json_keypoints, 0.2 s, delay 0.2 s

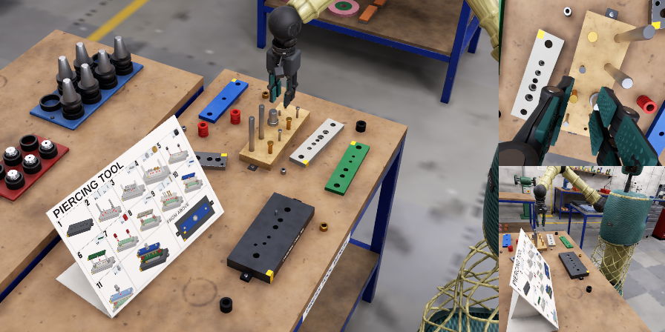R 726 -303 179, 0 1 -100, 93 -38 -1, 30. Base. Camera 651 1275 1387, 8 -73 -68, -99 -10 0
{"arm": {"points": [726.5, -304.3, 298.6, 702.9, -294.1, 178.8, 749.1, -312.8, 178.4]}, "base": [0.0, 0.0, 0.000]}

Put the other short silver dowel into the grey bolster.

{"arm": {"points": [732.0, -399.0, 245.7, 708.3, -390.0, 125.9, 754.4, -408.8, 125.6]}, "base": [0.3, 0.0, 0.000]}
